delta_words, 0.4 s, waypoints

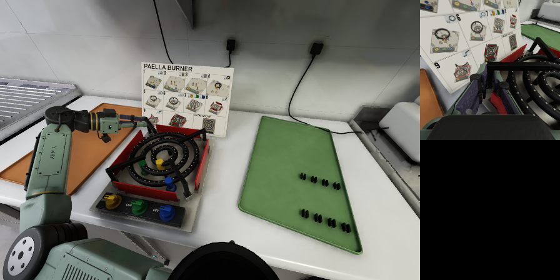R -282 390 523, 76 41 50, 57 -5 -82, 11. Base. Head 11 43. Camera 488, 0 68 73, 100 0 0

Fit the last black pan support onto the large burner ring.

R left 1 down 16 near 5 tipaway 3 tipright 1 close 11 B500500500 E499500
